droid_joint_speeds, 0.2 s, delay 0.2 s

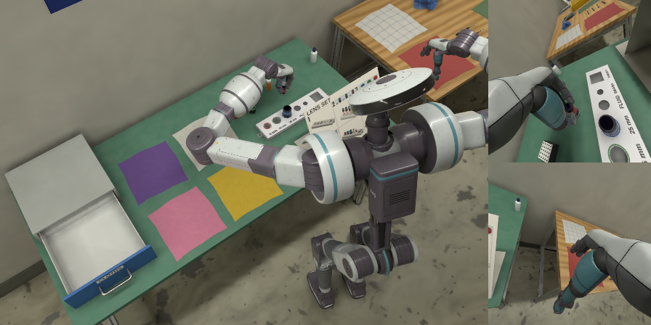R joints 70 107 -50 131 71 -52 47, 518 -502 282, 0 0 -100, 99 -15 0, 119, tips 21 -14 152, 30 130 154, 6 130 155. L joints 86 47 -68 106 72 -58 -1, 716 99 137, 1 0 -100, -58 82 -1, 21, tips 22 -37 153, 30 -79 154, 6 -78 154. Torso joints 472. Base. Camera -620 606 1742, 52 -11 -85, -28 -96 -5

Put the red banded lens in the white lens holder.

[0.00, 0.00, 0.00, 0.00, 0.00, 0.00, 0.00, 0.00, 0.000, 0.000, 0.000, 0.000, 0.000, 0.000, 0.000, 0.000, 0.000, -0.13, 0.36, 0.06, 0.28, 0.09, 0.06, -0.07, 0.95, 0.000, 0.000, 0.000, 0.000, 0.000, 0.000, 0.000, 0.000, 0.000, 0.000, 0.000, 0.000, 0.00]
